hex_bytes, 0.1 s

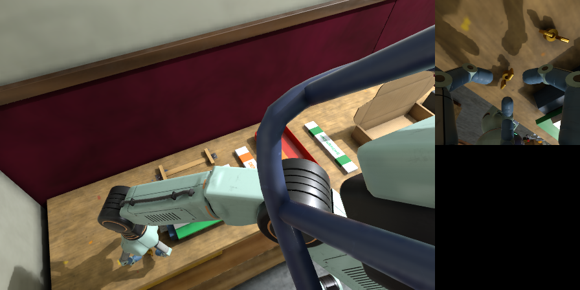R -211 759 252, 0 100 1, 75 0 66, 44, tips 0 -30 133, 26 15 133, -26 15 132. Base. Camera 783, -2 77 63, 100 3 0

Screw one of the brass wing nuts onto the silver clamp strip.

7F88008487FF7FF81BBFB800821800800800800800800800800800800
